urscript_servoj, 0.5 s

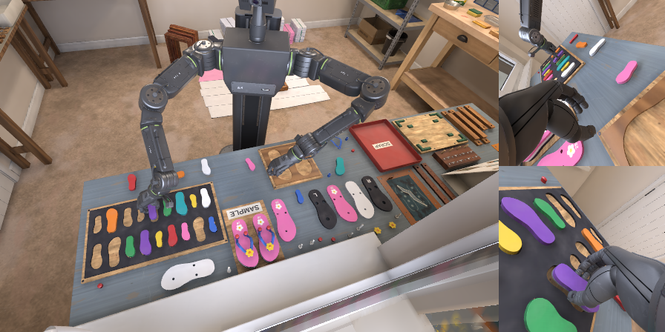R joints 87 34 -123 60 67 -70 107, 616 -378 779, -9 -3 -100, 37 -93 -1, 26, tips 13 19 105, 20 57 105, 5 58 105, -8 35 52, -18 34 47. L joints 102 51 -127 115 101 -27 -25, 436 124 842, 0 0 -100, -25 97 0, 29, tips 13 -19 104, 20 -60 105, 5 -60 105, -9 -34 55, -18 -33 50. Torso joints 675. Base. Camera 1022 -10 1678, -59 2 -81, -5 100 5
servoj([1.5111, 0.5910, -2.1419, 1.0551, 1.1678, -1.2244, 1.8718]) # right
rq_move(173) # right
set_thumb([0.013, 0.019, 0.105]) # right
set_index([0.020, 0.057, 0.105]) # right
set_middle([0.005, 0.058, 0.105]) # right
set_ring([-0.008, 0.035, 0.052]) # right
set_little([-0.018, 0.034, 0.047]) # right
servoj([1.7741, 0.8962, -2.2147, 2.0127, 1.7675, -0.4648, -0.4401]) # left
rq_move(164) # left
set_thumb([0.013, -0.019, 0.104]) # left
set_index([0.020, -0.060, 0.105]) # left
set_middle([0.005, -0.060, 0.105]) # left
set_ring([-0.009, -0.034, 0.055]) # left
set_little([-0.018, -0.033, 0.050]) # left
set_torso([0.675])
set_base([0.000, 0.000, 0.0000])

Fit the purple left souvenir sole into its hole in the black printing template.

servoj([1.4801, 0.5764, -2.1354, 1.0213, 1.1495, -1.1796, 1.8955]) # right
rq_move(219) # right
set_thumb([0.013, 0.023, 0.104]) # right
set_index([0.019, 0.054, 0.105]) # right
set_middle([0.005, 0.056, 0.104]) # right
set_ring([-0.008, 0.035, 0.051]) # right
servoj([1.6643, 1.0351, -2.0698, 1.8471, 2.0055, -0.6365, -0.8357]) # left
set_thumb([0.013, -0.018, 0.104]) # left
set_little([-0.018, -0.033, 0.049]) # left
set_base([0.000, 0.000, 0.0001])
